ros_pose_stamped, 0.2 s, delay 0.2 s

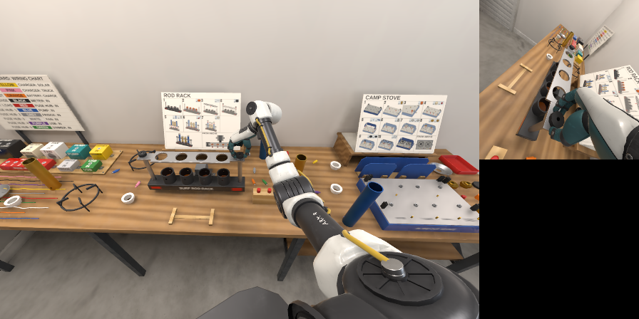R 594 -323 252, 0 0 -100, 60 80 0, 28, tips 15 24 125, 25 67 126, 6 67 126, -10 40 66, -21 40 59. Base. Head -28 42. Camera 66 -44 763, 66 -35 -67, -47 -88 0
pose: {position: {x: 0.5936, y: -0.3232, z: 0.2519}, orientation: {x: 0.315, y: 0.949, z: 0.000, w: 0.002}}
gripper: {position: 0.0283}
thumb: {thumb_x: 0.0146, thumb_y: 0.0236, thumb_z: 0.1249}
index: {index_x: 0.0245, index_y: 0.0666, index_z: 0.1259}
middle: {middle_x: 0.0063, middle_y: 0.0672, middle_z: 0.1258}
ring: {ring_x: -0.0099, ring_y: 0.0399, ring_z: 0.0664}
little: {little_x: -0.0211, little_y: 0.0395, little_z: 0.0590}
base: {forward: 0.0000, left: 0.0000, turn_left: 0.000}
head: {pan: -0.487, tilt: 0.733}

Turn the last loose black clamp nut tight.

pose: {position: {x: 0.5929, y: -0.3237, z: 0.2516}, orientation: {x: 0.610, y: 0.792, z: -0.001, w: -0.001}}
gripper: {position: 0.0122}
thumb: {thumb_x: 0.0160, thumb_y: 0.0403, thumb_z: 0.1214}
index: {index_x: 0.0232, index_y: 0.0574, index_z: 0.1239}
middle: {middle_x: 0.0063, middle_y: 0.0606, middle_z: 0.1235}
ring: {ring_x: -0.0099, ring_y: 0.0399, ring_z: 0.0634}
little: {little_x: -0.0211, little_y: 0.0395, little_z: 0.0560}
